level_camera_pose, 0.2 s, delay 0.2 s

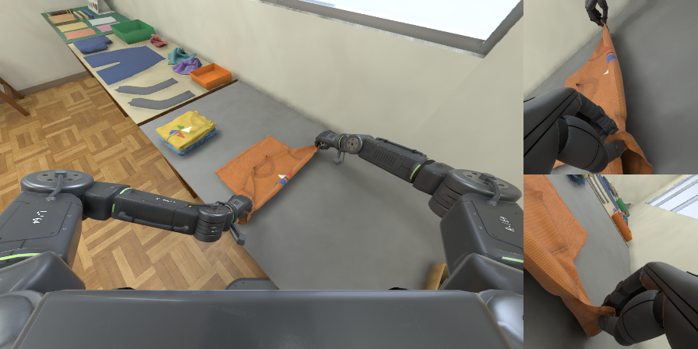R 256 557 545, 1 93 38, -67 -27 69, 0, tips 13 37 102, 18 47 105, 3 46 104, -11 42 102, -24 43 91. L -55 563 236, 4 100 7, -49 9 -87, 0, tips 13 -37 102, 17 -50 106, 4 -48 104, -11 -43 102, -23 -46 92. Base. Head 0 54. Camera 1401, 0 82 58, 100 0 0
R564639386501593538433473569000t500500500i500500500m500500500r500500500l500500500 L486641309504600507451509413000t500500500i500500500m500500500r500500500l500500500 B500500500 E500500

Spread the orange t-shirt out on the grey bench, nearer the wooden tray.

R567644383502593536433474570000t501511495i499492497m500497499r500501500 L489645305504600508457509410000t501490496i500511496m500504498
